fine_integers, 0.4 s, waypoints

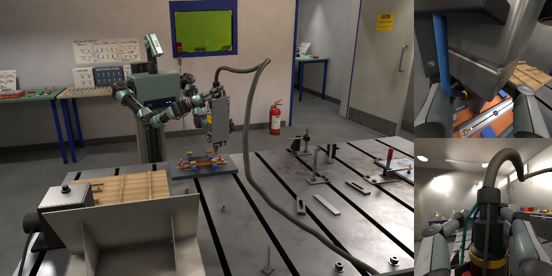R 773 60 421, 56 72 41, 79 -62 -1, 27, tips 0 -31 144, 12 15 147, -12 11 146. L 757 23 150, 59 -81 -8, -79 -59 16, 23, tips 0 21 146, 12 -20 147, -12 -19 147. Base. Camera 2008 -761 707, -81 48 -34, 52 85 -4
77326,5999,42103,-12512,-6013,-19372,2679,0,-3102,14436,1152,1450,14697,-1152,1124,14562,75744,2262,14978,17533,-7174,14899,2324,0,2059,14576,1151,-2012,14688,-1151,-1937,14657,0,0,0

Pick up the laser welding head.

77011,8383,42264,-12175,-6601,-19042,1176,0,-1135,13864,1151,-429,13794,-1152,-815,13772,76615,4194,17279,17551,-7015,15845,2588,0,2047,14577,1151,-2482,14792,-1151,-1892,14642,13,2,0
